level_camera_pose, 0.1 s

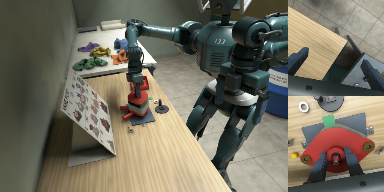R -70 505 919, -1 100 1, 23 1 -97, 36. L 232 335 483, 0 100 0, 50 0 -86, 110. Base. Camera 624, -4 49 87, 100 8 0
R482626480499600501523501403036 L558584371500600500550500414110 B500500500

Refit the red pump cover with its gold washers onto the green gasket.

R482628480499600501524501403026
